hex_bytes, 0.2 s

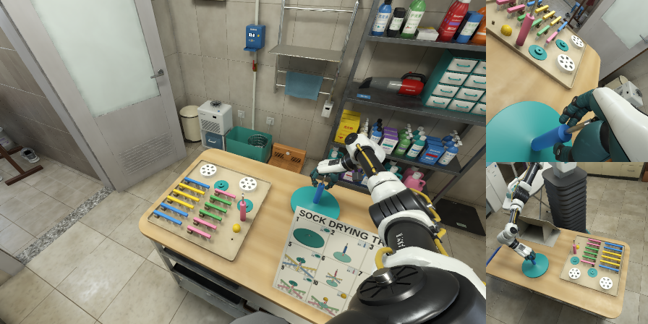R 315 650 578, -1 100 0, -89 -1 45, 27, tips 15 26 124, 23 68 125, 6 68 125, -10 41 66, -21 39 59. Base. Head -30 42. Camera 790, 0 67 74, 100 0 0

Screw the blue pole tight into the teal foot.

8038008078037FF7E3B80800800800800800800800800800800800800800800800800800800800800
